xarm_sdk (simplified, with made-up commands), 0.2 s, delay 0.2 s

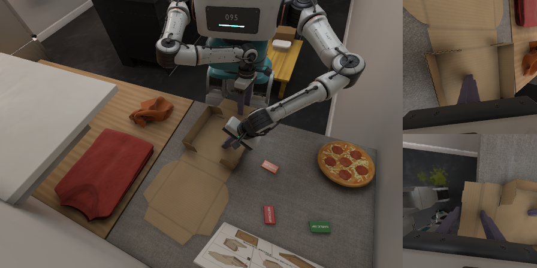R 270 91 10, 19 2 -98, 96 -22 18, 64. L 492 63 15, -10 -47 -88, -19 -86 48, 0. Base. Camera 949 205 770, -52 -28 -81, -32 94 -11
right.set_servo_cartesian([270.0, 91.3, 10.2, 169.7, -3.7, 77.8])
right.set_gripper_position(424)
left.set_servo_cartesian([491.6, 63.0, 15.5, 151.4, -0.1, -12.3])
left.set_gripper_position(0)
base.move(0.0, 0.0, 0.0)

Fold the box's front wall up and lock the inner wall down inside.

right.set_servo_cartesian([284.9, 88.6, 20.9, 169.8, -3.8, 77.7])
left.set_servo_cartesian([491.5, 62.8, -3.2, 152.0, 0.2, -12.0])
left.set_gripper_position(1)
